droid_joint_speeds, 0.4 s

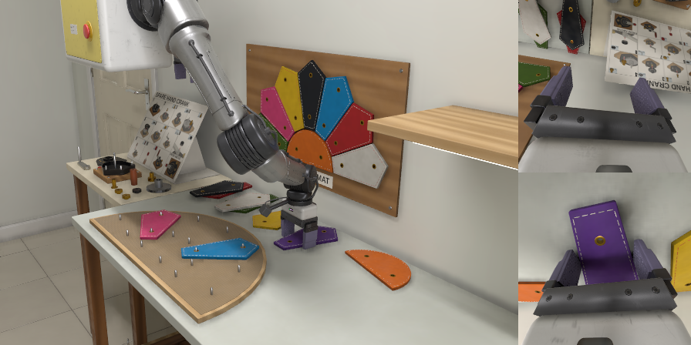R joints 3 44 -40 90 38 -66 33, 335 -352 14, 0 0 -100, 4 100 0, 84. L joints 60 63 -71 137 75 -94 72, 346 254 378, 0 0 -100, 0 100 0, 94. Torso joints 567. Base. Camera -551 -1387 639, 56 77 -31, 81 -59 0

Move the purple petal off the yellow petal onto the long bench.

[0.00, 0.00, 0.00, 0.00, 0.00, 0.00, 0.00, 0.00, 0.00, 0.00, 0.00, 0.00, 0.00, 0.00, 0.00, 0.00, 0.000, 0.000, 0.000, 0.000]
